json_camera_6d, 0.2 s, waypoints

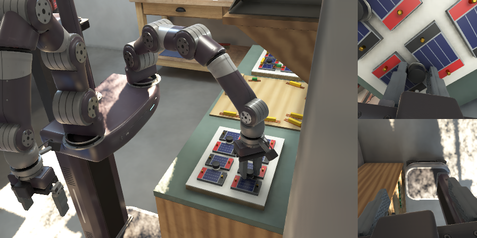R -338 222 835, 7 82 56, -97 -7 24, 94. L 223 167 1037, 7 83 55, 96 -21 19, 34. Base. Camera 782, -7 -83 -56
{"right": {"position": [-0.338, 0.222, 0.835], "rotation": [-0.237, 0.562, -0.792, -0.969, -0.074, 0.238], "gripper": 0.094}, "left": {"position": [0.223, 0.167, 1.037], "rotation": [-0.277, -0.517, 0.810, 0.958, -0.212, 0.192], "gripper": 0.034}, "base": [0.000, 0.000, 0.000]}

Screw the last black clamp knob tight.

{"right": {"position": [-0.338, 0.222, 0.835], "rotation": [-0.237, 0.561, -0.793, -0.968, -0.073, 0.238], "gripper": 0.094}, "left": {"position": [0.224, 0.167, 1.037], "rotation": [-0.439, -0.468, 0.767, 0.895, -0.298, 0.331], "gripper": 0.012}, "base": [0.000, 0.000, 0.000]}
